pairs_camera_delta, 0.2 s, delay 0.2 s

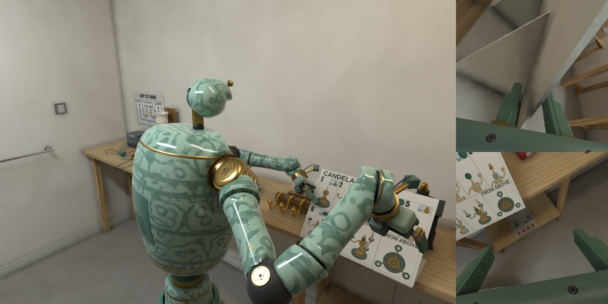R 414 202 722, 55 62 55, 52 26 -81, 110. L 375 210 1232, 39 69 -60, -62 -29 -73, 30. Base. Camera 726, -1 -95 -31

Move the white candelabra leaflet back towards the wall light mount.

R: position x=+0 y=+0 z=+0 | L: position x=+1 y=+2 z=-1 rotation rx=+0.0 ry=-0.6 rz=-0.2 grip=-30 | base forward=+0 left=+0 turn_left=+0.0
